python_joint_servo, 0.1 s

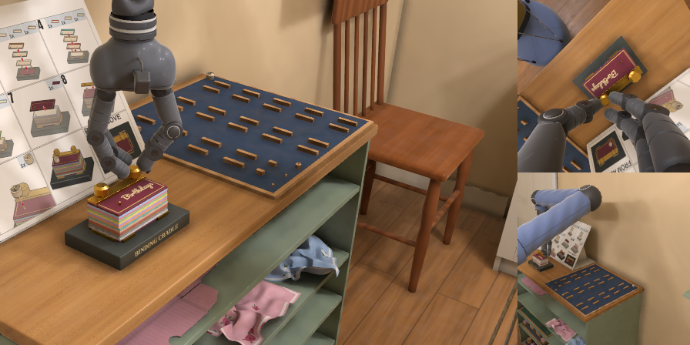R joints 109 11 -103 101 -77 16 146, 699 107 896, 0 1 -100, 83 56 0, 7, tips 0 -15 176, 15 17 178, -15 12 177. Torso joints 561. Camera 264 880 1346, 27 -84 -46, -94 -34 7
arm.servo_j([1.894, 0.193, -1.804, 1.761, -1.340, 0.275, 2.544])
arm.gripper.move(0.007)
arm.move_thumb(0.000, -0.015, 0.176)
arm.move_index(0.015, 0.017, 0.178)
arm.move_middle(-0.015, 0.012, 0.177)
torso.move(0.561)

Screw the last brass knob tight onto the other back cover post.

arm.servo_j([1.905, 0.190, -1.823, 1.765, -1.319, 0.282, 2.583])
arm.gripper.move(0.009)
arm.move_thumb(0.000, -0.017, 0.176)
arm.move_index(0.015, 0.019, 0.178)
arm.move_middle(-0.015, 0.014, 0.177)
